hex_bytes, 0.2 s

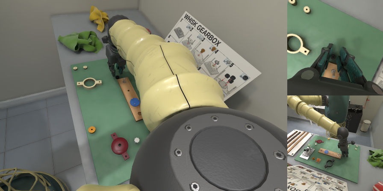R -70 481 502, -11 97 22, 87 -1 50, 23. Base. Camera 1361, 10 80 60, 99 -12 0

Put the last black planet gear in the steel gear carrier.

7E57F3890800800800CB7800800800
